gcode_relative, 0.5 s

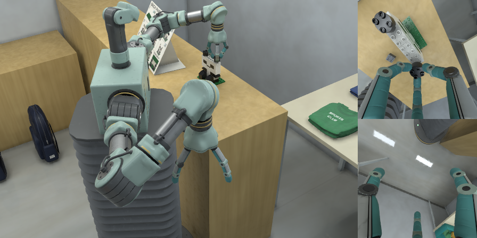R 277 -441 1291, 0 0 -100, 89 46 0, 142, tips 0 -82 147, 71 41 147, -71 41 147. L 414 537 1115, 1 0 -100, 91 42 1, 25, tips 0 20 145, 18 -11 145, -18 -10 145. Base. Camera 240 -1233 2048, -2 80 -59, 100 -2 -5

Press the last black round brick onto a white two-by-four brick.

T1 G91 G1 X0.1 Y0.1 Z0.1
T2 G91 G1 X-1.5 Y7.1 Z-3.0 A-0.1 B-0.2 C2.7 S10.1
